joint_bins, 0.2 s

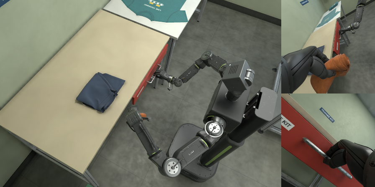R joints 52 48 -101 94 -54 -67 130, 581 -224 732, 82 -1 -57, 57 0 82, 0, tips 13 33 104, 18 44 105, 4 43 105, -10 48 102, -23 48 92. L joints 84 69 -65 99 111 -76 -25, 496 283 1001, -5 -6 -100, -55 83 -2, 13, tips 12 -17 105, 17 -42 105, 4 -41 107, -11 -41 103, -23 -59 91. Torso joints 621. Base. Camera 271 784 2158, 20 -48 -86, -89 -46 5

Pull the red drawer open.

126 130 128 132 127 126 127 0 128 128 128 128 128 128 128 128 128 128 128 128 128 128 128 128 128 128 128 128 128 128 0 128 128 128 128 128 128 128 128 128 128 128 128 128 128 128 128 128 128 128
